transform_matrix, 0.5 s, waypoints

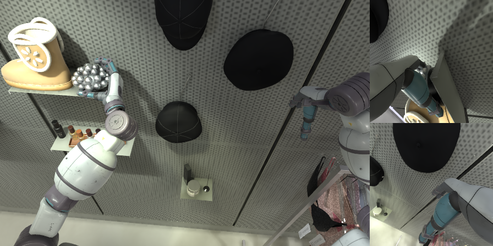R 492 -213 1877, 2 0 -100, 100 0 2, 119, tips 21 -14 152, 30 130 154, 6 130 155. L 589 521 1909, 40 92 -1, -84 36 -40, 112, tips 22 8 153, 28 -127 154, 6 -121 155. Camera -87 141 2473, 66 4 -75, 8 -100 2
right matrix: -0.001 1.000 0.023 0.492 1.000 0.001 -0.003 -0.213 -0.003 0.023 -1.000 1.877; gripper: 0.119; thumb: 0.021 -0.014 0.152; index: 0.030 0.130 0.154; middle: 0.006 0.130 0.155
left matrix: 0.360 -0.842 0.403 0.589 -0.172 0.364 0.915 0.521 -0.917 -0.399 -0.014 1.909; gripper: 0.112; thumb: 0.022 0.008 0.153; index: 0.028 -0.127 0.154; middle: 0.006 -0.121 0.155

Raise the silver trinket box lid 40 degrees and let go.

right matrix: 0.000 1.000 0.023 0.492 1.000 0.000 -0.003 -0.212 -0.003 0.023 -1.000 1.878
left matrix: 0.357 -0.843 0.401 0.589 -0.171 0.364 0.916 0.522 -0.918 -0.395 -0.014 1.909; gripper: 0.119; thumb: 0.022 0.023 0.147; index: 0.030 -0.142 0.147; middle: 0.006 -0.139 0.150
